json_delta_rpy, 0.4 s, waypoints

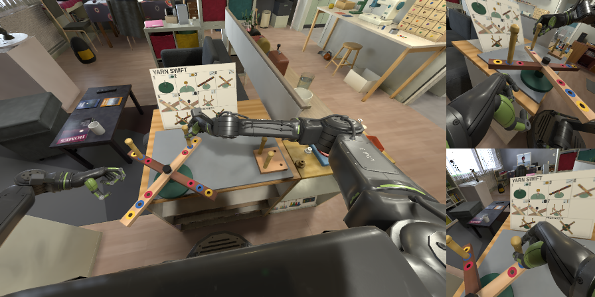R 524 70 177, 3 70 -71, 100 -1 4, 4, tips 16 34 124, 15 62 125, 7 45 63, -10 43 56, -22 42 51. L 375 353 77, -43 -64 -64, -83 56 0, 29, tips 16 -16 107, 16 -77 107, 6 -43 74, -10 -40 66, -21 -39 59. Head -9 53. Camera 95 -9 624, 59 -9 -80, -15 -99 0

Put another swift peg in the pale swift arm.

{"right": {"position": {"x": -0.2, "y": -0.9, "z": -5.5}, "rotation": {"roll": 0.2, "pitch": 0.1, "yaw": 0.0}, "grip": 0.00, "thumb": {"thumb_x": 4.0, "thumb_y": 37.6, "thumb_z": -20.6}, "index": {"index_x": 8.0, "index_y": -36.6, "index_z": -20.5}, "middle": {"middle_x": 0.0, "middle_y": 0.0, "middle_z": 1.0}, "ring": {"ring_x": 0.0, "ring_y": 0.0, "ring_z": 1.0}, "little": {"little_x": 0.3, "little_y": 0.0, "little_z": 0.0}}, "left": {"position": {"x": 0.2, "y": -0.2, "z": 0.0}, "thumb": {"thumb_x": 0.1, "thumb_y": -0.1, "thumb_z": 0.0}, "index": {"index_x": -0.3, "index_y": -0.4, "index_z": -0.1}, "middle": {"middle_x": -0.2, "middle_y": 0.0, "middle_z": -0.4}, "ring": {"ring_x": -0.1, "ring_y": 0.6, "ring_z": 0.0}, "little": {"little_x": 0.2, "little_y": 0.0, "little_z": 0.0}}}
